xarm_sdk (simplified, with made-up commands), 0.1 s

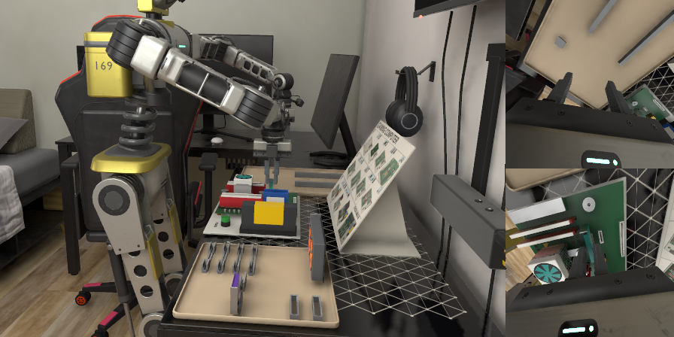R 360 93 848, 0 0 -100, 100 -2 0, 14. L 381 392 911, 0 0 -100, 47 -88 0, 62. Base. Camera 392 -1267 1228, -6 97 -25, 100 7 2
right.set_servo_cartesian([360.4, 92.7, 847.8, 179.9, 0.0, 89.0])
right.set_gripper_position(107)
left.set_servo_cartesian([381.4, 391.7, 911.0, 180.0, 0.0, 27.9])
left.set_gripper_position(480)
base.move(0.0, 0.0, 0.0)

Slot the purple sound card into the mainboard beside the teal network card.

right.set_servo_cartesian([360.7, 88.5, 889.1, 179.9, -0.1, 87.5])
left.set_servo_cartesian([381.5, 391.5, 911.1, 180.0, 0.0, 27.9])
base.move(0.1, 0.2, 0.0)
